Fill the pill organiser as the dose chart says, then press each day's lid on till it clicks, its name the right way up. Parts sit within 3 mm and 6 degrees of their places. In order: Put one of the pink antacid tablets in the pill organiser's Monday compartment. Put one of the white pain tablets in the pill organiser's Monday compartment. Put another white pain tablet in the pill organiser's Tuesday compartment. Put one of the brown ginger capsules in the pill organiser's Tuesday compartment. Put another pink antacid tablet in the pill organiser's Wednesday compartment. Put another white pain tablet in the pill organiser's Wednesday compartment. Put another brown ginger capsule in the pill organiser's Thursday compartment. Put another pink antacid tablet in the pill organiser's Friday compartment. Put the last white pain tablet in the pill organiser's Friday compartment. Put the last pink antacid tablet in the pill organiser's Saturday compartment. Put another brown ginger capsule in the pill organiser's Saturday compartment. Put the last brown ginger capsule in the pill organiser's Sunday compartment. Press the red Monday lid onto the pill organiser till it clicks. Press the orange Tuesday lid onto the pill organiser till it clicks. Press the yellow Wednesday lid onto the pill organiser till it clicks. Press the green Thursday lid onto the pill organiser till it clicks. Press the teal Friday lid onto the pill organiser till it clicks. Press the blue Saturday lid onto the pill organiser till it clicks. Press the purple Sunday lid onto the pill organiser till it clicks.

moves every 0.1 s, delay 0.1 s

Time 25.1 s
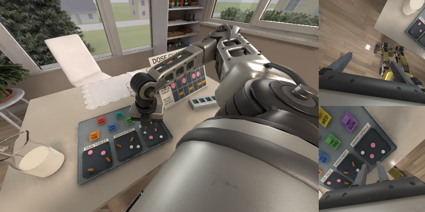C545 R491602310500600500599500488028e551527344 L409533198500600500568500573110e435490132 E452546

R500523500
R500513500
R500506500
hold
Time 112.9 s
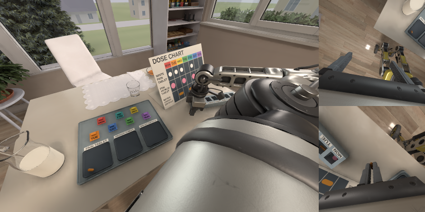C545 R548603339500600500488500401008e606536295 L409533198500600500568500573110e435490132 E452546

R546500527500493499500e506500484
R546500527500493499500e504500489
R545501527500493500500e501500496
R545501528501492500500e500499500
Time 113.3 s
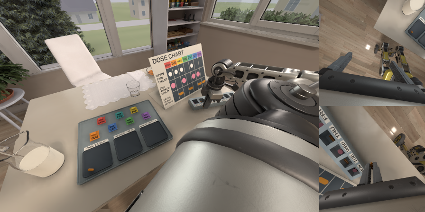C545 R569603350500600500498500400008e607536290 L409534198500600500568500573110e435490132 E452546

R545500528501492499500e499499504
R545500528500493499500e497500510
R544500529500493500500e495501515
R543500532501493500500e493499519
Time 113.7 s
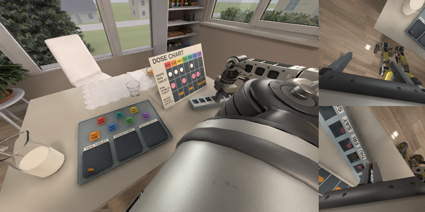C545 R590603363500600500509500400008e606536295 L409533198500600500568500573110e435490132 E452546

R541500534501493499500e489500527
R536503533500493499500e486500530
R529507531500494499500e482500534
R519511521
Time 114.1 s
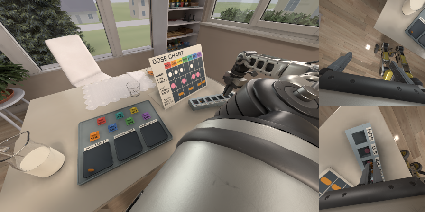C545 R607604376499600500520500402008e600536308 L409533198500600500568500573110e435489132 E452546

R509514511
R503512504501499499500
R500506502
R500502500500500500500
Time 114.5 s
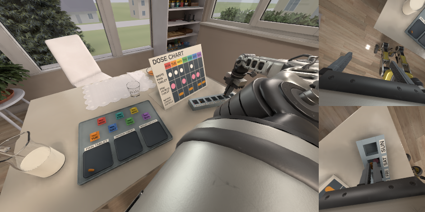C545 R611610381500600500522500402008e598537312 L409534198500600500568500573110e435490132 E452546

hold
hold
R499502500
R499503500500499500511
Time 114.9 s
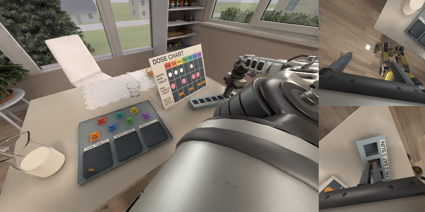C545 R611611381500600500522500402008e598538312 L409534198500600500568500573110e435490132 E452546

hold
R500500500500500500500
hold
hold
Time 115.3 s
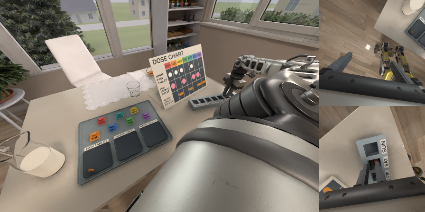C545 R611611381500600500522500403019e597538312 L409534198500600500568500573110e435490132 E452546

R495495497
R488489493500501500500
R476488485
R463491477500502500500e515500474
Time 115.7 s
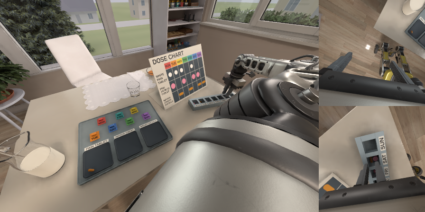C545 R607608378500600500521500402019e601537307 L409534198500600500568500573110e435490132 E452546

R457494473e513501475
R455496472500502500500e509501481
R454498472e507498484
R454499472499502501500e505500488
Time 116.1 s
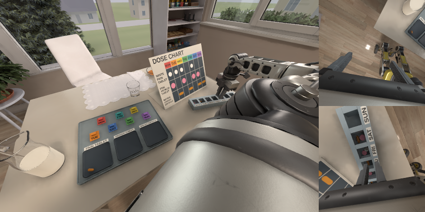C545 R588605367501600501519501402019e605536297 L409534198500600500568500573110e435490132 E452546

R454500471499503501500e503499493
R454500472e501498498
R454500472499502501500e499500502
R454501472e497500507
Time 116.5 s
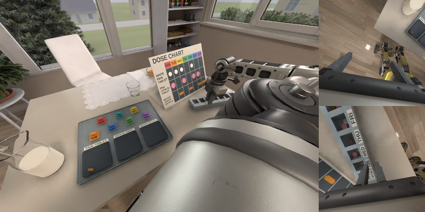C545 R567604355500600500516500401019e606535296 L409533198500600500568500573110e435489132 E452546

R454501472500502500500e496501510
R454500472500502500500
R454500472500502501500
R455501472499502501500
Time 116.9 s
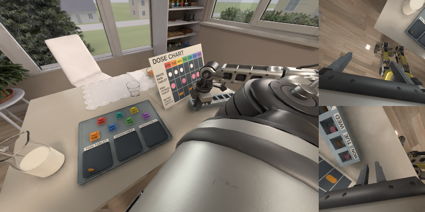C545 R546605343500600501513501401019e603535303 L409534198500600500568500573110e435490132 E452546

R455500472499502500500e482498532
R454500472500502500500e476498537
R454500473500503500500e469495541
R455500472
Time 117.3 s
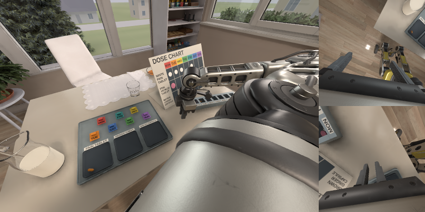C545 R526605331501600501510501401019e592533320 L409533198500600500568500573110e435490132 E452546

R455499472500502501500
R455500472500503501500
R454500473
R454500473499502500500
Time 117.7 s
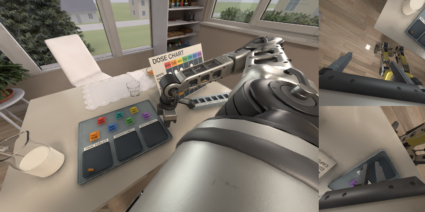C545 R505605319500600501507501400019e568529338 L409534198500600500568500573110e435490132 E452546

R454500472499503500500e429494522
R454500472e429493514
R454500472500502501500
R454499472500502501500
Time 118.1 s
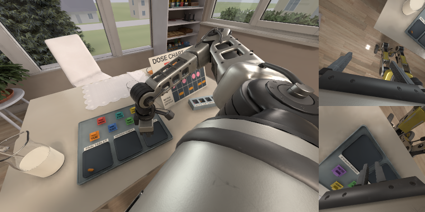C545 R485605307501600500504500400019e537527346 L409533198500600500568500573110e435490132 E452546

R455500472500502500500
R455500472500502500500
R455500472500502501500
R454501472e450503480
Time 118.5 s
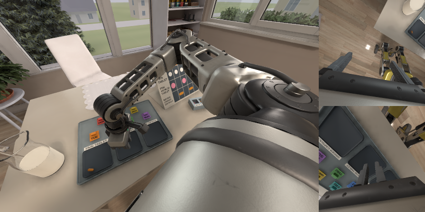C545 R464605295501600501500501400019e511529341 L409533198500600500568500573110e435490132 E452546

R454503472499502501500e453504477
R455504473e457507474
R459506475500501500500e462508473 Le498502500
R464509478500501500500
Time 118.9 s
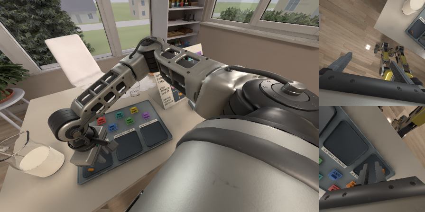C545 R444607283500600500498500400019e490532330 L409534198500600500568500573110e435490132 E452546

R476513486500501501500
R488514494
R496511499
R500506500
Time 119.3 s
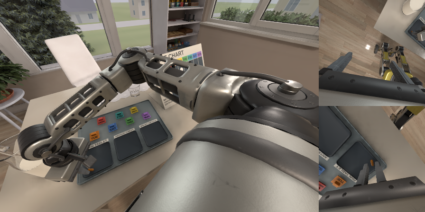C545 R434612277500600500496500400019e484536325 L409533198500600500568500573110e435490132 E452546

hold
R500501500
hold
R500500500
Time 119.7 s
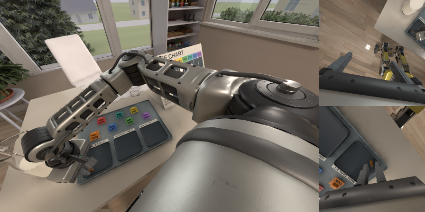C545 R434613277500600500496500400019e484536325 L409534198500600500568500573110e435490132 E452546

hold
R500503501
R501506501500501499500
R501507500
R500507500500500500497
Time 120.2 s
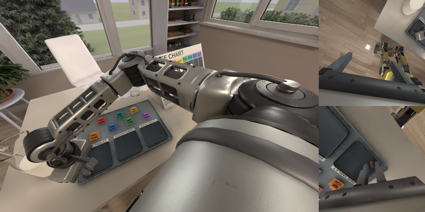C545 R435614278501600500496500400019e484537325 L409534198500600500568500573110e435490132 E452546

R500505500
R500503500
R500501500500500500497
hold
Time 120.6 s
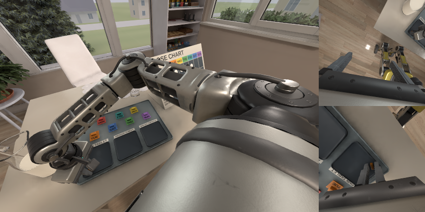C545 R435616278500600500496500400013e484538324 L409533198500600500568500573110e435490132 E452546

R500500500500500500497
hold
R500500500500500500497
hold
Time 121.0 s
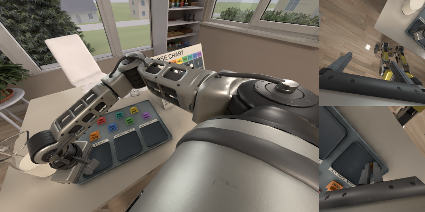C545 R435616278500600500496500400008e484538324 L409534198500600500568500573110e435490132 E452546

R500499500
R502491501
R506482504
R519478511500499500500
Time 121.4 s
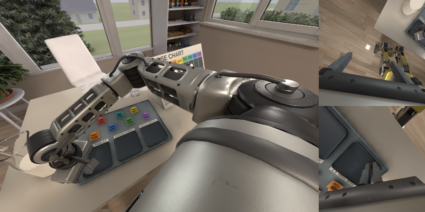C545 R435613278500600500496500400008e486536326 L409534198500600500568500573110e435490132 E452546

R532477519
R541482524500498500500
R545489525500498500500
R546494526500498500500
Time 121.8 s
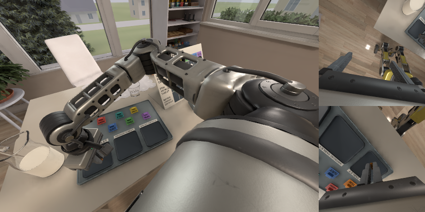C545 R450605286500600500498500400008e502530337 L409534198500600500568500573110e435490132 E452546

R546497527500498499500e550491522
R546499527500498499500e551492517
R547500526500498499500
R547500526500498499500
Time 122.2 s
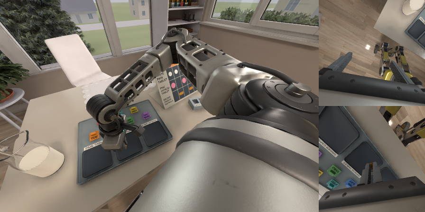C545 R471603298500600500501500400008e526527345 L409533198500600500568500573110e435490132 E452546

R547500527500498500500
R546500528500498500500
R546500527
R547501527501498499500
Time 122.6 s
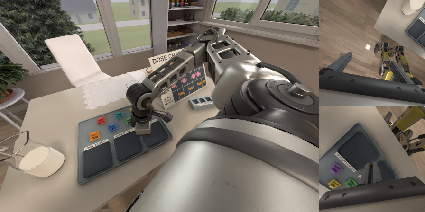C545 R492603309499600500504500400008e557528343 L409533198500600500568500573110e435490132 E452546

R547500527
R546500527500498499500
R546500527
R547500527500498500500e553511451
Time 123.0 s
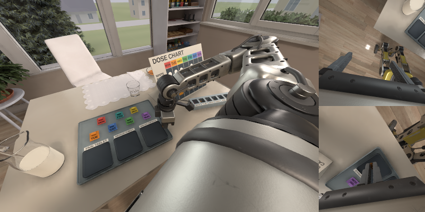C545 R513603321500600500507500400008e586531326 L409533198500600500568500573110e435490132 E452546

R547500527e545512450
R546500526500498500500e534511453
R547501527500498499500e526508458
R547501527501498499500
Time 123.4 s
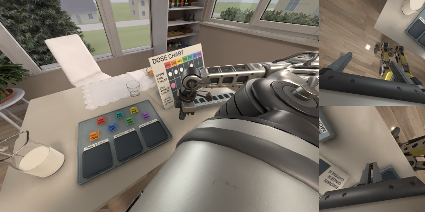C545 R534603332499600499510500400008e602536305 L409533198500600500568500573110e435490132 E452546

R546500527501498499500
R546500527500498500500e510502475
R546500527500497500500e506502482
R546500527e504499488
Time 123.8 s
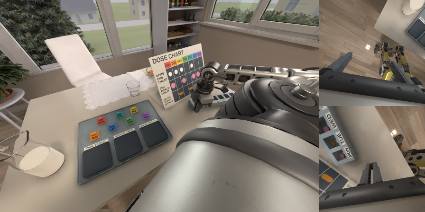C545 R555604344499600500512500401008e607537293 L409534198500600500568500573110e435490132 E452546

R546500527501498499500e502500493
R546500527501498499500e501502496
R546500526500498500500e500501500
R546500526500498500500e498500506
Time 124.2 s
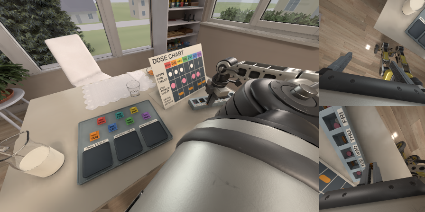C545 R576603355500600500515500401008e607537291 L409533198500600500568500573110e435490132 E452546

R546500527500498499500e497499509
R547500527501498499500e496499513
R546500528501497500500e493501519
R546501527e491500522
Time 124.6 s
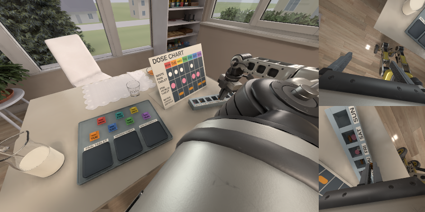C545 R598603367499600500518500402008e605537297 L409533198500600500568500573110e435490132 E452546

R545503527500498499500e487500527
R542504524
R536505522500498499500
R526508516
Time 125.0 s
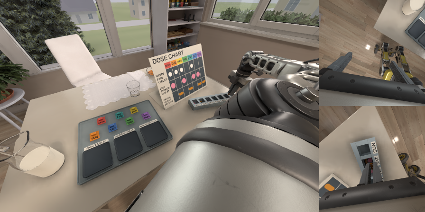C545 R617605377499600499521500402008e598537311 L409534198500600500568500573110e435490132 E452546

R514510510
R507509505
R503506502
R500503501
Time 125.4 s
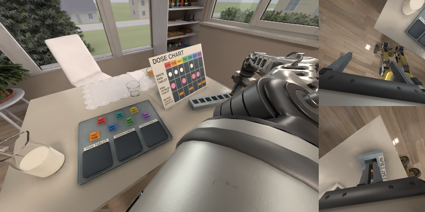C545 R623609381500600499522500402008e594537317 L409534198500600500568500573110e435490132 E452546

hold
hold
R500505500501500500500
R500510500
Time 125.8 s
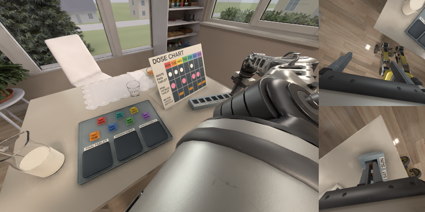C545 R623610381500600500522500402008e594538317 L409534198500600500568500573110e435490132 E452546

R499513500
R499512501
R500508500
R500505500
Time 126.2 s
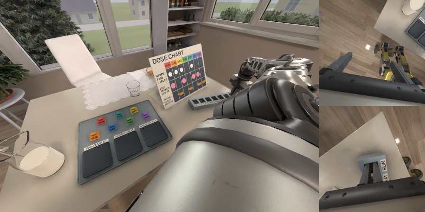C545 R623615381500600500522500402008e592539319 L409534198500600500568500573110e435490132 E452546

hold
hold
hold
R500500500500500500504
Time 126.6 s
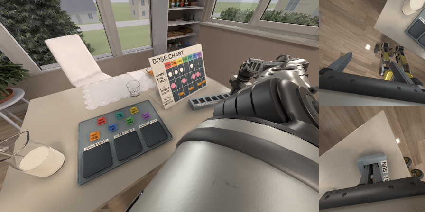C545 R623616381500600501522501402008e592540319 L409534198500600500568500573110e435490132 E452546

hold
hold
hold
R500498500
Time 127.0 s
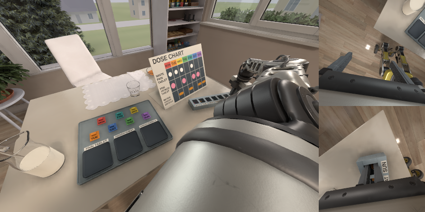C545 R623616381500600501522501402012e592540319 L409534198500600500568500573110e435490132 E452546

R500491500
R498484499499500500500
R491483495
R483484492
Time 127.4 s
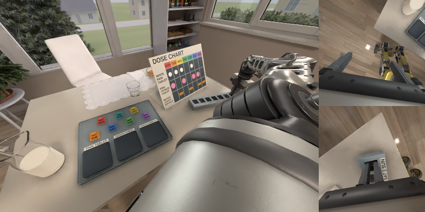C545 R621610380500600500522500402012e595537315 L409534198500600500568500573110e435490132 E452546

R481483491500499500514
R472486489e515499475
R461490484500499500500e515501473
R454493480500498500500e513499475
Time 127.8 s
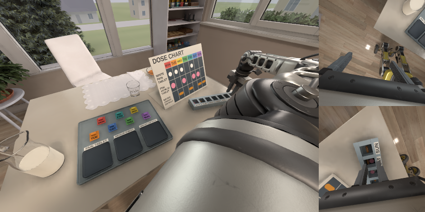C545 R608603375501600500523500403026e602535304 L409533198500600500568500573110e435490132 E452546

R451496479e509498481
R450499479500498501500e506501486
R450500479500498501500
R450501479499498501500
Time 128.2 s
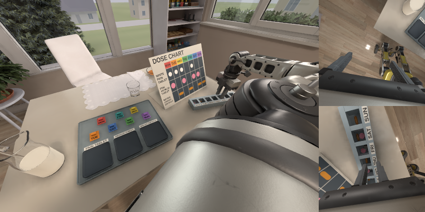C545 R586602366501600501526501403026e605535297 L409533198500600500568500573110e435490132 E452546

R450501480499498501500e500500500
R450501480499498501500e498501505
R450500481e496499510
R450500482500498500500e494499514
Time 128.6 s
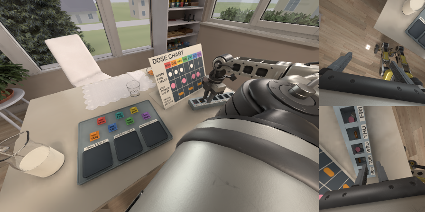C545 R564603358501600500528500404026e605534299 L409533198500600500568500573110e435490132 E452546

R450500483e491499519
R451500483500498501500e488497523
R450500484499498501500e484499527
R449500485
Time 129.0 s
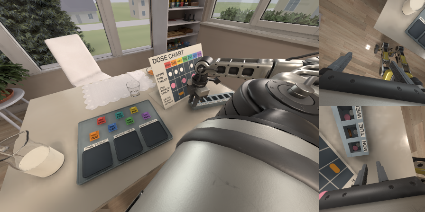C545 R542603351500600500531500405026e599534310 L409533198500600500568500573110e435490132 E452546

R449500487500498500500
R450501487500498500500
R449500488500498501500
R449500489
